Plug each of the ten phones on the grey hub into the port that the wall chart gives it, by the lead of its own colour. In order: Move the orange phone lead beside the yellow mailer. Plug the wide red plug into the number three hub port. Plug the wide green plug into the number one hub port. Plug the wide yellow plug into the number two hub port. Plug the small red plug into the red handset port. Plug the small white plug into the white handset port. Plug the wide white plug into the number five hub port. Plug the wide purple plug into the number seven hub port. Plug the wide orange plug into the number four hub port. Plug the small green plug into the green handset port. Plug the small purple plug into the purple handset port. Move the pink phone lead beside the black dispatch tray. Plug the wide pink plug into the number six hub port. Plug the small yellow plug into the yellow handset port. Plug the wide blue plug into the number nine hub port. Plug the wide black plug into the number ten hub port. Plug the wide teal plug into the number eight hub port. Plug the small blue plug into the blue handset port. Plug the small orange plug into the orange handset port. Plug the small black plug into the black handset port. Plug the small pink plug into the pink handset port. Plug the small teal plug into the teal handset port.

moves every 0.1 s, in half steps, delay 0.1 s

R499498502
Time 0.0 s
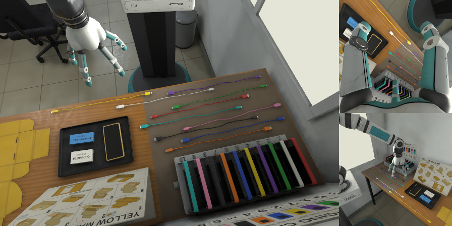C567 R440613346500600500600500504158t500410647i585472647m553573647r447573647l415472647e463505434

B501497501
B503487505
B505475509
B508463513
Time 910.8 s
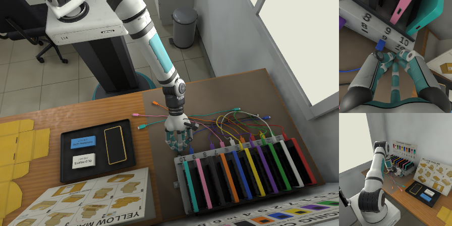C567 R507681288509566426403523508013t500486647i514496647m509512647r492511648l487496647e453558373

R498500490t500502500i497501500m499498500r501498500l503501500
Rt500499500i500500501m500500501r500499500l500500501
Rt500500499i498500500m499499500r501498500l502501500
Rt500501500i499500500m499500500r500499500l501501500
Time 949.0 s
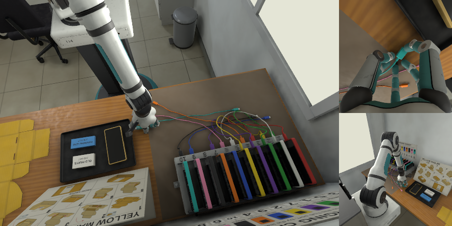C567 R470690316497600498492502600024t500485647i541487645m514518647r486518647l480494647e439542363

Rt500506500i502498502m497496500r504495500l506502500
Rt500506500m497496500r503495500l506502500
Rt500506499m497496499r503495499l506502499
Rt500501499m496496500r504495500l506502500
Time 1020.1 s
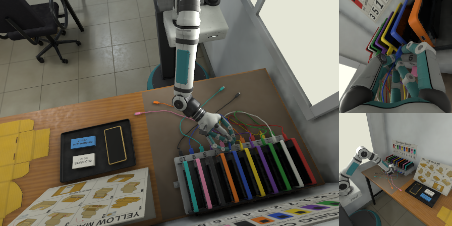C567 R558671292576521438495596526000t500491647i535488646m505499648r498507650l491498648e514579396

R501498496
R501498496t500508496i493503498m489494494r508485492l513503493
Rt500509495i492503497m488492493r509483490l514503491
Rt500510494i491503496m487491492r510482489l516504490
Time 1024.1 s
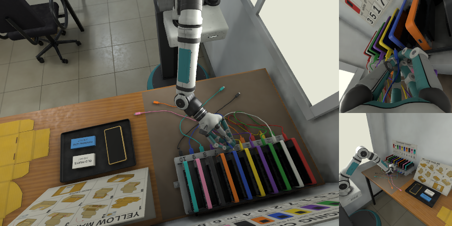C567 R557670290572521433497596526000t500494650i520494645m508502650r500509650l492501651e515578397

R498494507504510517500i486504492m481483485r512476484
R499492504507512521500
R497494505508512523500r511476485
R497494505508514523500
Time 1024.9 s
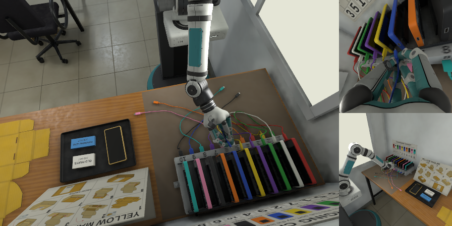C567 R556670292549546426474589537000t500494650i519495645m508501650r501509650l492502650e521568410

R499496504508514523500
R499494502508512523500
R499496502508512523500
R499496502
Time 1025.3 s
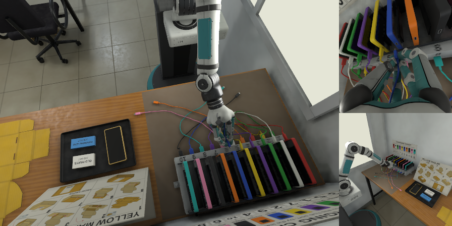C567 R555670292535556425464582544000t500494650i519495645m508501650r501509650l492502650e524566413

R499498502501502504500
hold
hold
hold
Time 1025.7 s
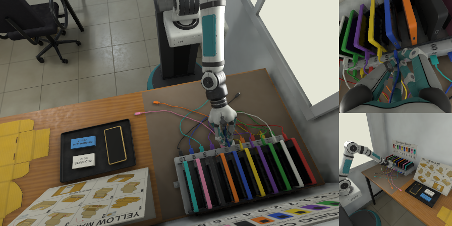C567 R555670292529559425461579547000t500494650i519495645m508501650r501509650l492502650e525565415

R500498498494502501500
R501500494491502504500
R500502490489502505500
R496500491488502503500
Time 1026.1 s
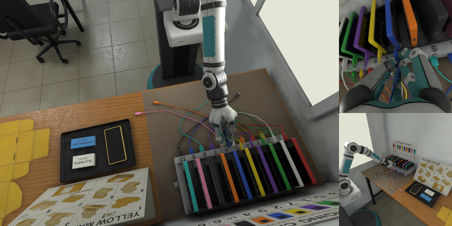C567 R556670291528557423460580545000t500494650i519495645m508501650r501509650l492502650e525565414

R496498493492502502500
R497498495
R500498498
hold
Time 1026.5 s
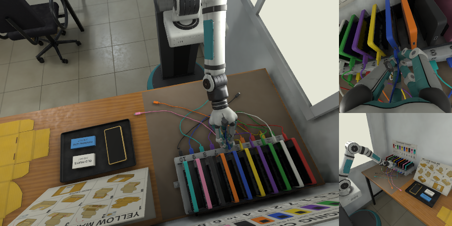C567 R555670289526553420459581541000t500494650i519495645m508501650r501509650l492502650e526566412

hold
hold
hold
R498498500
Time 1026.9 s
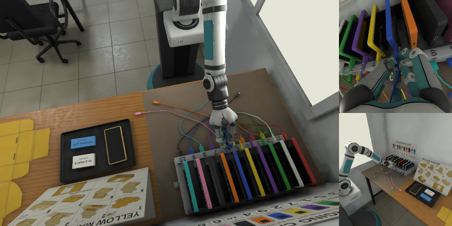C567 R555670289526553419459581541000t500494650i519495645m508501650r501509650l492502650e526566412

hold
R498498499
hold
R500498498
R500496498
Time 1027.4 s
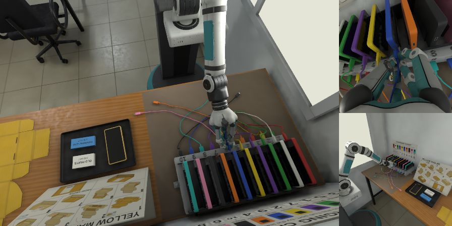C567 R555670289526553420459581541000t500494650i519495645m508501650r501509650l492502650e526567412

R500496498
R500498498
hold
hold
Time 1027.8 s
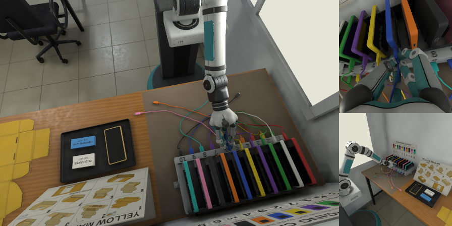C567 R556670288526553419459581541000t500495650i519495644m508501650r501509650l492502650e526567412

hold
R500498498t500525484i480505488m476477479r515470478l534506478
R499498496t500526483i479505487m475476477r516468476l535506476
R499498494t500526483i479505487l535506476
R501498494
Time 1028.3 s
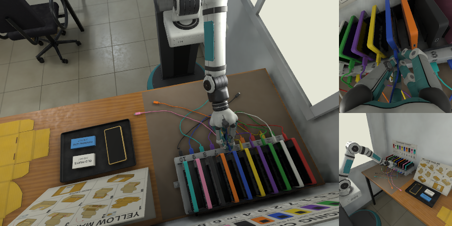C567 R556670288526553419459582541000t500495650i518496644m508501650r502509650l493502650e526567411

hold
hold
Rm474476477
hold
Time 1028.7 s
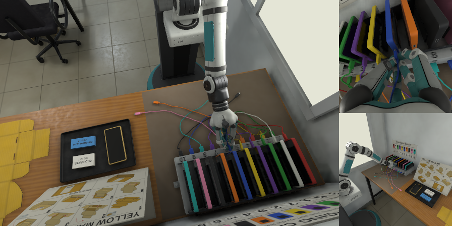C567 R556670288526553419459582541000t500495649i518496644m508500650r502509650l493503650e526567411

hold
R501498494t500529481i476506484m472473472r517464472l539506472
R500498492t500530479i475506483m471472470r518464470l540507470
R500498492
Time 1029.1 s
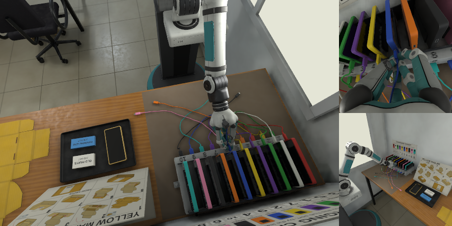C567 R556670287526553419459582541000t500495649i518496644m508500649r502508650l494503650e526567411

R501498489r518464470
Rt500530480
hold
hold
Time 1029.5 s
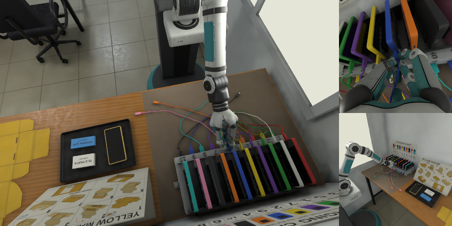C567 R556670287526553419459581541000t500496649i518496644m509500649r503508649l494504649e526567411

Rt500531478i474507481m470471468r518462468l541506468
R501500489i473507481m469470467r519462467l542506467
R503500487
R502500485t500531478
Rr518461467
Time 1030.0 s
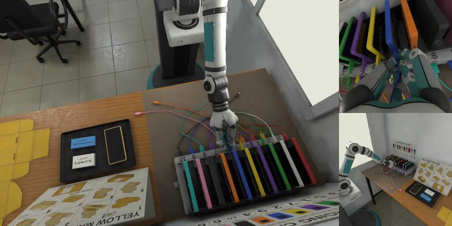C567 R556670287526553419459582541000t500496649i518496644m509500649r504509649l494504649e526568411

hold
hold
R505500488i474507482m470471468r518462468l541505468
Rt500530479r518462469l541505469
R507502488m470471469r517463469l540505469
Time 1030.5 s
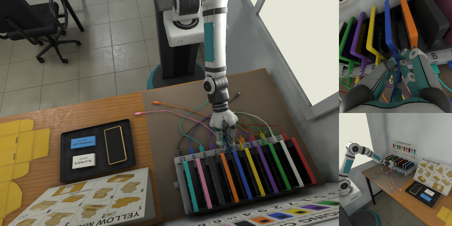C567 R556670287526553419459582541000t500496649i518496644m509500649r504509649l494504649e526568410

Ri475506483l540505470
R508502490m470472470r517463470
Rt500529480
hold
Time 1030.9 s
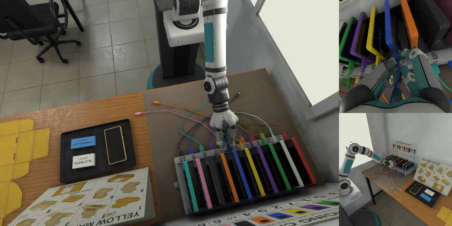C567 R556671287525553419459582541000t500496649i518496644m509499649r504508649l494504649e527568410

Rl539505470
hold
hold
R507502488l539505471
hold
R509500485
hold
R509502485
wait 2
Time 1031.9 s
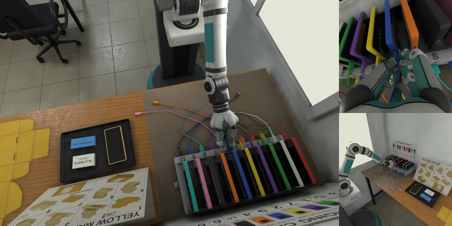C567 R556671286525553419459582541000t500496649i518496644m509499649r504508649l494504649e527568410

hold
R506500490
R505500495
R505500495
Rr516464471
hold
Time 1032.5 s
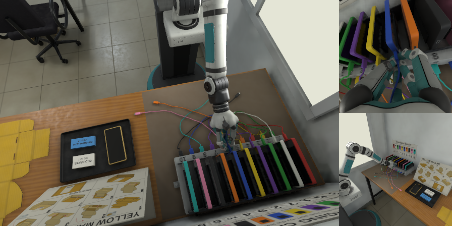C567 R556671286525553419459582541000t500496649i518496644m509499649r504508649l494504649e527568410

hold
Rt500526483i479505487m473476476r514467476l535504476
R505502495t500524485i481504489m475479479r512470479l532503479
R507504494t500522487i483503491m476481482r511472482l530502482
Rt500521488i485503492m477482483r510473483l528502483
R507504494t500520488i486503492m478483484r509474484l527502484
R505506495i486502493m479484485r508475485l526502485
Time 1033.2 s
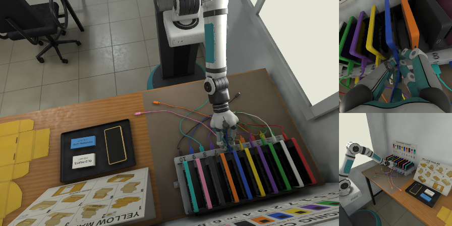C567 R556671286525553419459582541000t500495650i518496644m509499649r504508649l494504649e527568410

Rt500520488i487502493m479485486r508476486l525502485
Rt500520489m479486487r507477487l525502486
Ri487502494r507478487
Rt500520489m480487487l524502486
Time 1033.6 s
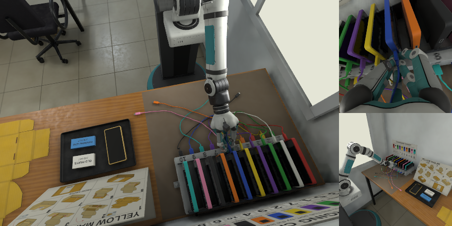C567 R557672286526553419459582541000t500494650i519496644m509498649r504507649l493503650e527569409

Ri487502494
Rt500520489r507478488
Rt500519489m482487488r507479488l523503487
Rt500508495i490501496m487493493r502486493l514501492
Rt500495498i497499500m497508498r492501498l497495497
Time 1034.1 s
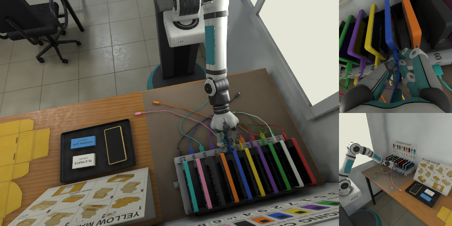C567 R557672286526553420459582541000t500494650i520495645m509498648r504507649l494503649e527569409

Rt500484497i502498501m505516497r485513499l490493496
Rt500484497i502497501m506521498r486513498l489493496
Rm508518500r489510498l480490498
Ri502497501m504512501r492505499l482491499
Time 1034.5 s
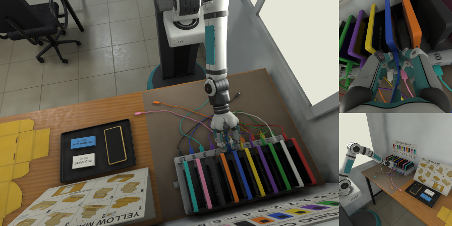C567 R557672286526553420459582541015t500482647i521495646m510507645r494515647l489499646e527569409

Rr493504501l485492500
Ri502497502r493504502l490494500
R497500505i501499501r494504502
R494498510r494505502l493496502
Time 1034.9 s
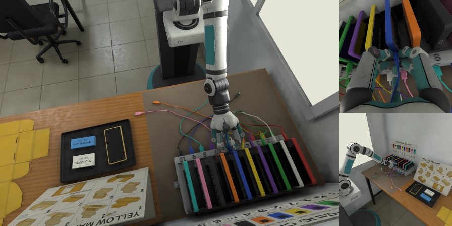C567 R557672286526553419459582541029t500476647i523492647m514519646r488517645l476492644e527568409

R493494514493498498500i499501499r495505502l494498503
R492490516487494497500l496500503
R492488516484492496500r499503502l498501503
R492486516484494496500r502499500l500502502
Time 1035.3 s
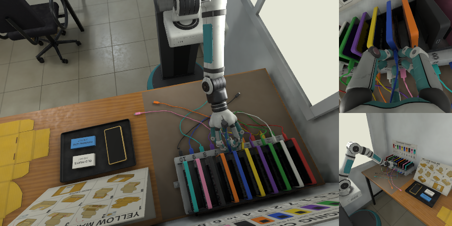C567 R556671288528549418459584536034t500476647i523493647m514519646r483521647l472489646e526568410

R492486516484494496500r504498499l502503501
R491488515484494496500l503503501
R492492508l505502499
R495496503498498499500r501499500
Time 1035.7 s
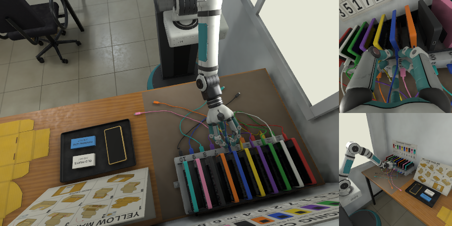C567 R554668291534538414460589523032t500476647i522493646m514519646r486520647l473492648e524567411

Rl504501499
hold
Rt500503500i499500500m499499500r501499500l502501500
R498500500t500506500i496501500m497496500r503496500l505502500
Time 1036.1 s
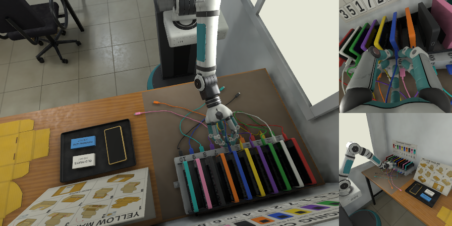C567 R554667291535537414461589523031t500477647i522493646m514519646r486519647l477493647e524567411

Rr503496500l505502500
Rt500506500i496501500m497496500r503495500l506502500
Rt500506500i496502500m497496500r503495500l506502500
Rt500506500i496502500m497496500r503495500l506502500
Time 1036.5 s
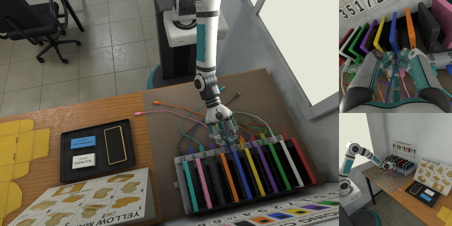C567 R554668291535537414461589523019t500484647i518494647m511515647r489515647l483495647e524567411

Rt500506499i495502500m497496500r503495499l506502499
Rt500506499i495501500m497495500r504495499l506502499
Rt500506500i495501500m497495500r504495500l506502500
Rt500505500i495501500m497495500l506501500
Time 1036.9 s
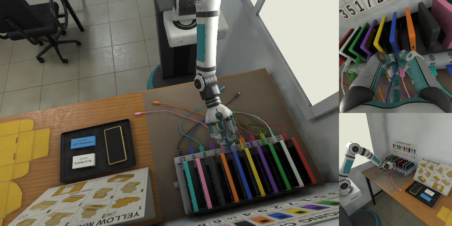C567 R554667291535537414461589523008t500489647i514496647m508511647r493510647l488497647e524567411

Rt500506500i494501500m496495500r503495500l507502501
Rt500505499i493502499m495493501r505493501l508502500
Rt500508499i492502501m498498499r505492500l510503499
Rt500509499i491502501m498498497r506491498l511503497
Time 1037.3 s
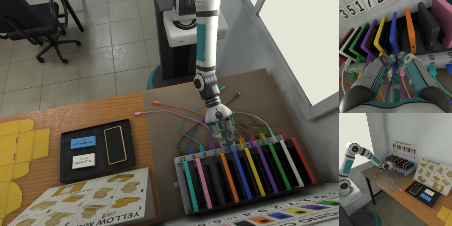C567 R554667291535537414461589523005t500492649i510497648m507509651r494509651l489498651e524567411

Rt500506498i495501498m496495497r504492497l509502497
Rt500510494i490502494m491488496r508486493l515503493
Rt500513492i485504491m488483493r512482490l518504491
Rt500517489i479506487m484478487r515477485l524507486
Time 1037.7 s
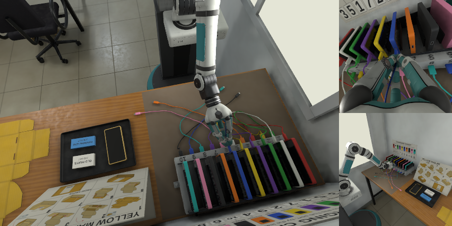C567 R554667291534537414461589523001t500493649i508498649m506508651r495508651l492498651e524567411

R501500494t500519488i476507485m483477483r517476483l526508484
R502500493l526508484
R504500491
hold
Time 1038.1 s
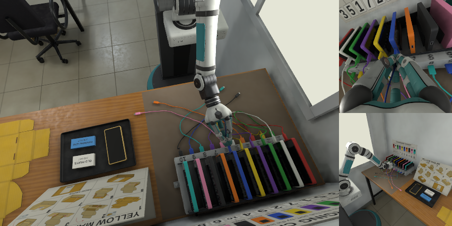C567 R553667291534537414461589523000t500493649i508497650m505506651r495507651l493498651e524567411

R503500489
hold
hold
hold
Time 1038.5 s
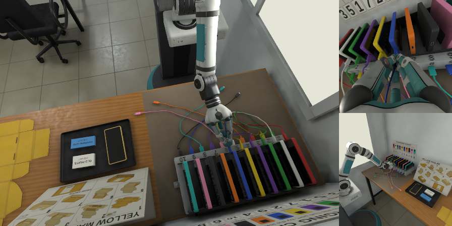C567 R554667291534537414461589523000t500493649i508498650m504506651r495507651l493498651e524567411

R504498491
R503498489
hold
hold
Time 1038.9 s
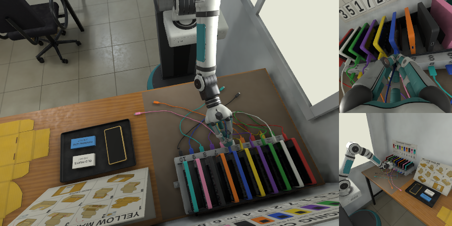C567 R554667291534537414461589523000t500493649i508498650m504506651r495507651l493498651e524567411

R502498493t500516490i480506487m486480487r514480486l523507487
R501498496t500496498i497500494m497496495r503495495l504502495
Rt500479499i519493498m512517498r488516498l480494498
R501498498t500472499i528490498m516523496r483522496l473492496
R499498506t500473499i530490498m520528495r481526497l468490495
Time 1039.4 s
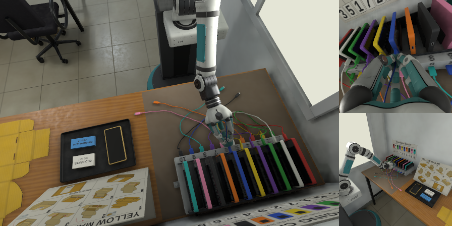C567 R554667290534537414461589523013t500483648i513496647m507510649r492511649l488496649e524567410

R495496512t500483498i519494499m514518497r487518497l479493497
R489494513t500493499i508498500m506508500r494509499l490497500
R487494514r499502500l498499501
R483492515
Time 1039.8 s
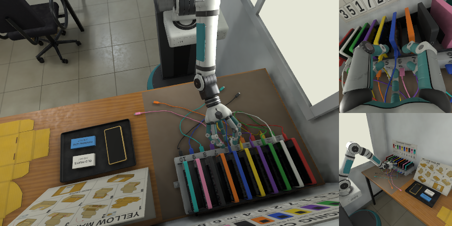C567 R553667291535537414461589523062t500461646i537488646m523532646r477531646l463488646e523567412

R479488515
R471482517
R464478521
R459474525
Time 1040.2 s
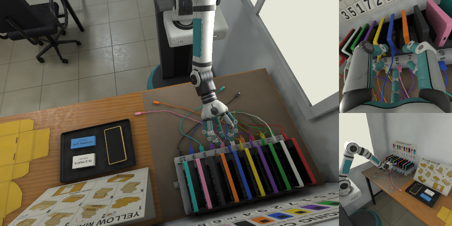C567 R549665295534537414461589523062t500461647i537488647m523532647r477531647l463488647e521564415

R455470528
R452468530
R454466530
R470478520
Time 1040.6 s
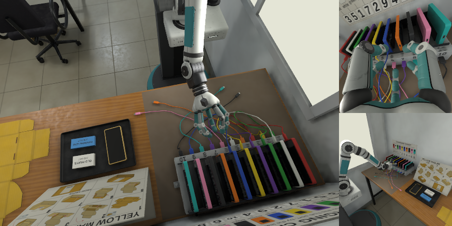C567 R539659301535537414461589523062t500461647i537488647m523532647r477531647l463488647e518560423

R489492507
hold
hold
R499498502
